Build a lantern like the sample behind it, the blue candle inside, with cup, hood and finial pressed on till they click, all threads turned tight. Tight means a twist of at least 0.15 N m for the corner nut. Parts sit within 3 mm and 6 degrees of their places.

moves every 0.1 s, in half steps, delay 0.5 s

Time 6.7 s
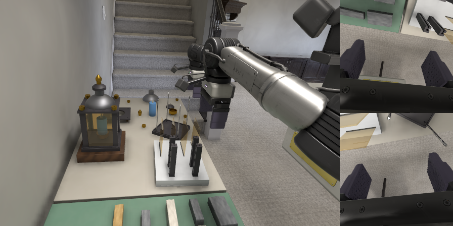C526 R533590490500600500485500599094e593561543 L534571389500600500485500599094e564539315

hold
R500496500 L500496500
R500486500e500486500 L500486500e500486500
R500472500e500472500 L500472500e500472500
R500462500e500462500 L500460500e500462500
R500452500e500458500 L500452500e502456501
R500448500e498454499 L500450500e501454503
R500454500e500456500 L500454500e500456500
R500456500e500456500 L500456500e500458500
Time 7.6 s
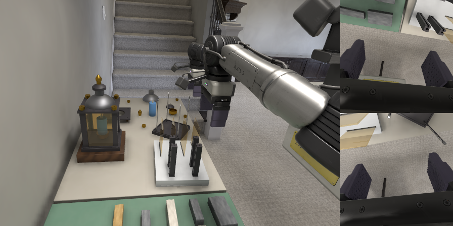C526 R533586490500600500485500599094e593558543 L534568389500600500485500599094e565536315

R500460500e500458500 L500460500e500460500
R500462500e500460500 L500462500e500460500
R500462500e500460500 L500462500e500460500
R500460500e500460500 L500460500e500460500
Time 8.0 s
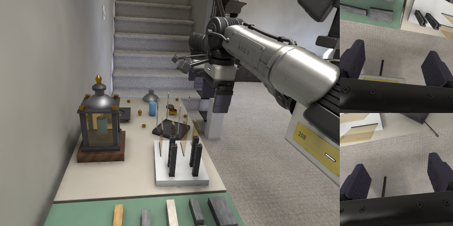C526 R533576490500600500485500599094e593548542 L534557389500600500485500599094e565526315

R500460500e500460500 L500460500e500460500
R500460500e500460500 L500460500e500460500
R500462500e500460500 L500462500e500460500
R500462500e500460500 L500462500e500460500
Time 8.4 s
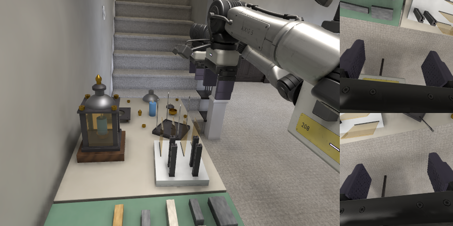C526 R533567490500600500485500599094e593539542 L534549389500600500485500599094e565517315

R500466500e500462500 L500466500e498462499
R500476500e499468502 L500474500e497468497
R500490500
hold
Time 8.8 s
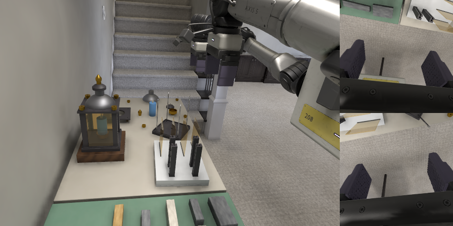C526 R533558490500600500485500599094e593530542 L534540389500600500485500599094e565509315

hold
R500496500
hold
hold
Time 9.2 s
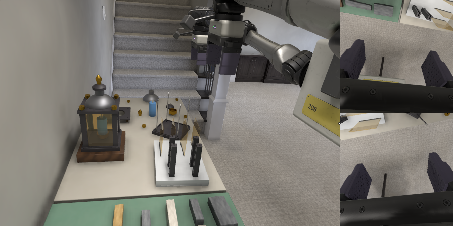C526 R533553490500600500485500599094e593524543 L534535389500600500485500599094e564502315

B500493502
B500481506
B500466511
B500454516
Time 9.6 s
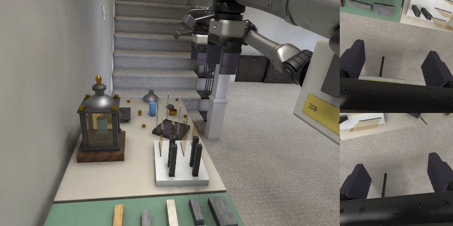C526 R533553490500600500485500599094e593524543 L534535389500600500485500599094e564503315

B499445519
B498441520
B497440520
B497444519
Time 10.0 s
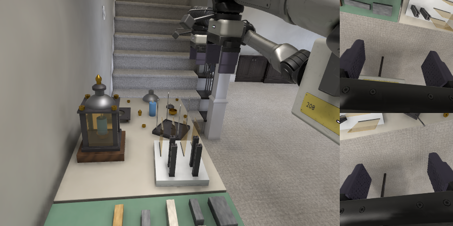C526 R530553495500600500483500599094e590524549 L533535394500600500483500599094e565503321

B497452516
B497463512
B497476508
B499490504
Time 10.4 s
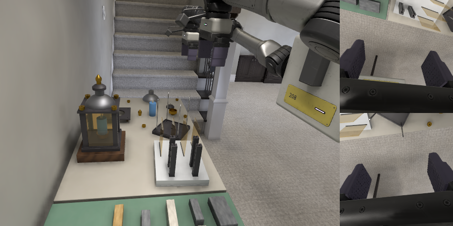C526 R522553513500600500478500597094e578524570 L530535413500600500478500597094e566503341

hold
hold
hold
hold
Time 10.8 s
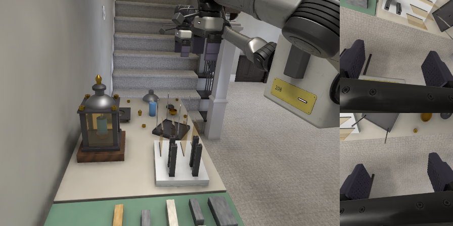C526 R516553526500600500474500596094e570524585 L528535426500600500474500596094e567503355

hold
hold
hold
hold
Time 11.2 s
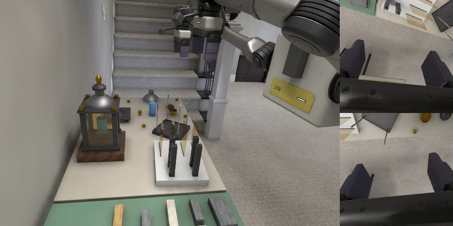C526 R516553525500600500474500596094e569524584 L528535425500600500474500596094e567503355

R500518511500504500480 L496500474500494500500
R498542523500510500500 L489500445500486500500
R499568537500516500500 L485500415500480500500
R496586549500522500500 L483500396500476500500
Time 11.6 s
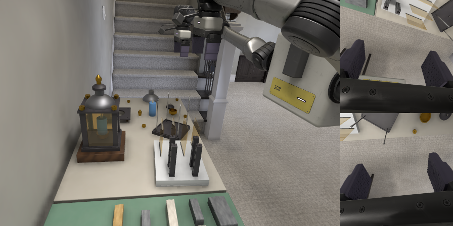C526 R516553525500600500474500596094e569524585 L528535425500600500474500596094e567503355

R496600557500526500500 L485500382500472500500e542510429
R497608562500526500500 L489500377500470500500e549508430
R496610564500528500500 L497500374500468500500e551512431
R494610563500528500500 L503500375498470499500e553514434
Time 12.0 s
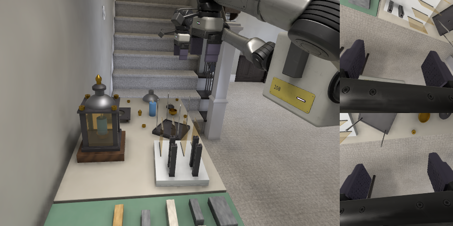C526 R515561530500600500480500598093e572530587 L526535415500600500465500594094e570504348

R495612561502526501500e531526509 L509500375498470499500e559514436
R496612557502524501500 L518500377500470500500e563516438
R497626556502524501500 L524500377500470500500e565516441
R499626546500518500500 L531500380500470500500
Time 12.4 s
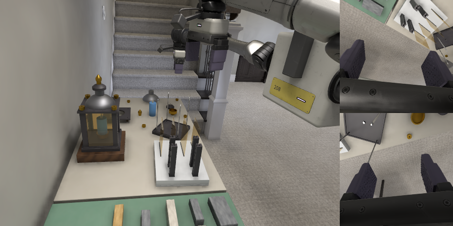C526 R514584543500600500500500600074e580544592 L524535389500600501445500584094e580507332

R496618529499512502500 L537500381498470499500
R496616520500510500500 L543500383498470499500
R498596510 L548500392500472500500
R500570504e472506490 L547498403500474500500e567514466
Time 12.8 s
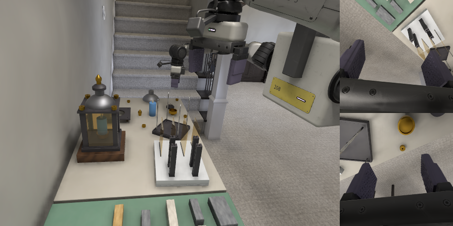C526 R514609556501600500518500598074e584548593 L527535362500600501428500569094e594510319

R500536500 L538498425498480499500
R502512501 L525500448498486499500
L513502475
L503500493500498500500
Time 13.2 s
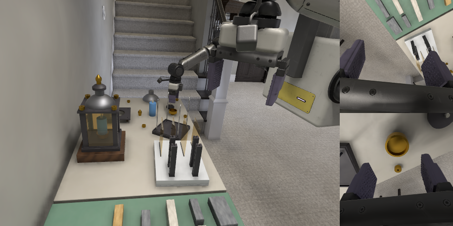C526 R513633560501600500525500597074e578547591 L537535337500600501414500552094e609515308

hold
hold
R500522500499500502495
R501544498499500502490
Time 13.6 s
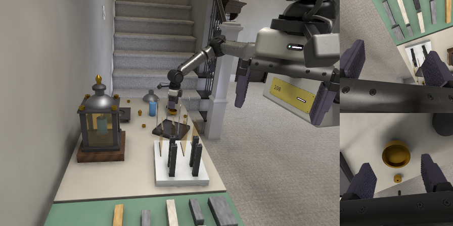C526 R513638561501600500525500597074e576549590 L543535325500600500409500542094e617517305

R501554498
R501546498 L500500500
R500528500
hold
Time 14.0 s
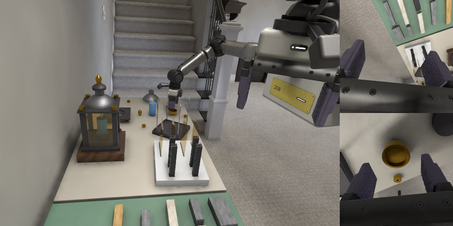C526 R513639561500600500525500597074e575549590 L543535325500600500409500542094e617517305

hold
R500498500500500500479
hold
hold
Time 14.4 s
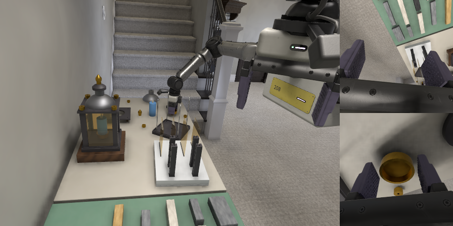C526 R513649560500600500525500597064e570550587 L543535325500600500409500542094e617517305

hold
hold
hold
R500474500
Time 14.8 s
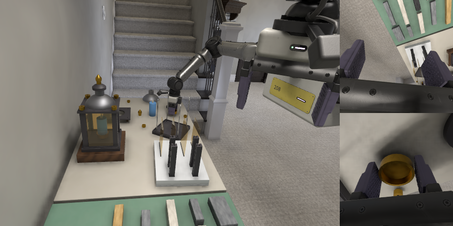C526 R513649560500600500525500597051e570550587 L543535325500600500409500542094e617517305

R500444500
R499416502
R500398500
R500386500
R499384497
R499384488501502498500
